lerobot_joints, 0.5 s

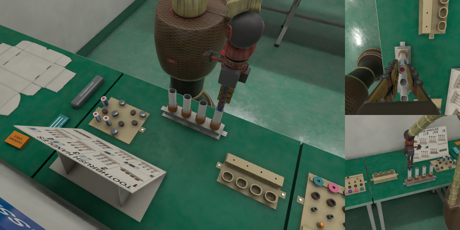R joints -40 10 36 94 0 41 -53, 434 347 208, -1 0 -100, 100 6 -1, 19. Torso joints 298. Base. Camera 895 424 787, -47 -29 -84, -50 86 -2
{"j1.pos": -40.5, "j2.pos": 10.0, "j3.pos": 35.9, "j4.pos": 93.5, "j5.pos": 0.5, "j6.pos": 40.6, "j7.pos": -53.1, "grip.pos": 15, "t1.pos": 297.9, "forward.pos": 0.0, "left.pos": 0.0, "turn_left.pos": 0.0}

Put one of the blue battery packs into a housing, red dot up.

{"j1.pos": -40.5, "j2.pos": 10.9, "j3.pos": 36.5, "j4.pos": 93.5, "j5.pos": 0.5, "j6.pos": 39.2, "j7.pos": -53.1, "grip.pos": 7, "t1.pos": 297.9, "forward.pos": 0.1, "left.pos": 0.1, "turn_left.pos": 0.0}
